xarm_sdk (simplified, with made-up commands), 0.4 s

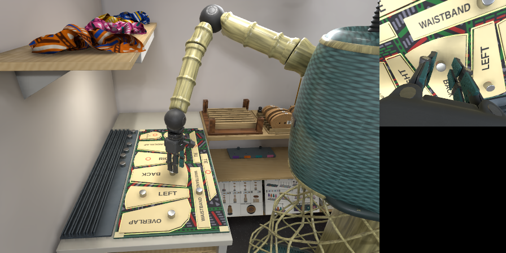R 628 -41 845, 0 0 -100, 29 96 1, 37. Base. Camera 374 756 1490, 21 -86 -47, -97 -24 1
arm.set_servo_cartesian([628.2, -41.0, 845.0, 179.7, 0.1, 163.4])
arm.set_gripper_position(278)
base.move(0.0, 0.0, 0.0)

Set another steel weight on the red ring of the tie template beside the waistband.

arm.set_servo_cartesian([634.8, -41.3, 845.5, 179.6, 0.1, 164.4])
arm.set_gripper_position(301)
